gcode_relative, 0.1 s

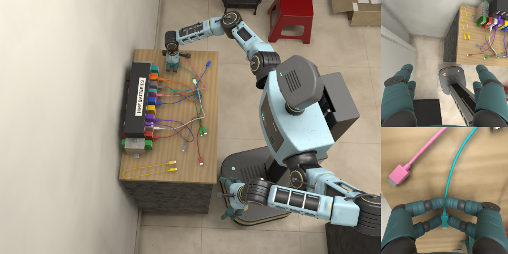R 386 -579 800, 0 0 -100, 40 92 0, 0, tips 19 -6 108, 19 7 108, -19 12 108, -19 -12 108. L 345 226 1154, 29 -21 -93, -21 -97 15, 112, tips 19 66 131, 19 -66 131, -19 -66 131, -19 66 131. Base. Camera 522 477 2435, -8 -39 -92, -97 22 -1

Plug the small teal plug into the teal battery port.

T1 G91 G1 X-1.1 Y0.2 Z3.9
T2 G91 G1 X-0.5 Y0.5 Z0.1
